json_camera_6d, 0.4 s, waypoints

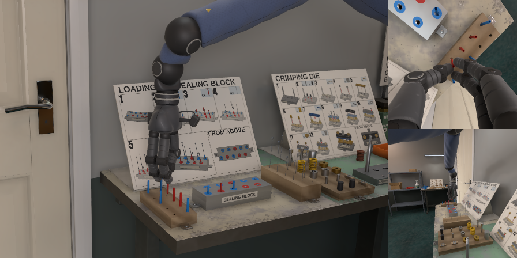R -72 112 1392, -3 98 17, -40 15 -91, 0, tips 0 -9 176, 15 11 178, -15 8 178. Base. Camera 559, 3 -96 -26
{"arm": {"position": [-0.072, 0.112, 1.392], "rotation": [0.917, 0.099, -0.386, -0.397, 0.147, -0.906], "gripper": 0.000, "thumb": [0.000, -0.009, 0.176], "index": [0.015, 0.011, 0.178], "middle": [-0.015, 0.008, 0.178]}, "base": [0.000, 0.000, 0.000]}

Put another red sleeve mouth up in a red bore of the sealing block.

{"arm": {"position": [-0.010, 0.057, 1.405], "rotation": [0.917, 0.098, -0.386, -0.396, 0.147, -0.906], "gripper": 0.000, "thumb": [0.000, -0.007, 0.176], "index": [0.015, 0.008, 0.177], "middle": [-0.015, 0.007, 0.178]}, "base": [0.000, 0.000, 0.000]}
